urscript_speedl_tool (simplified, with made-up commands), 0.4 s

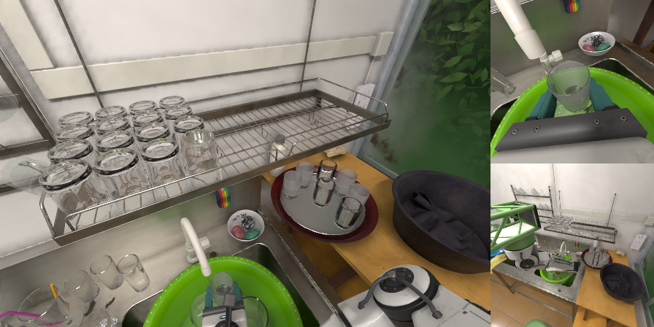R -61 621 237, -16 48 86, 98 0 18, 60. Base. Head -15 38. Camera 1015, 0 62 79, 100 0 0

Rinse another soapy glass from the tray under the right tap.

speedl(in_tool([0.014, -0.074, 0.063, 0.00, 0.00, -0.01]), a=5)
rq_move(120)
set_base([0.000, 0.000, 0.000])
set_head([0.00, 0.00])
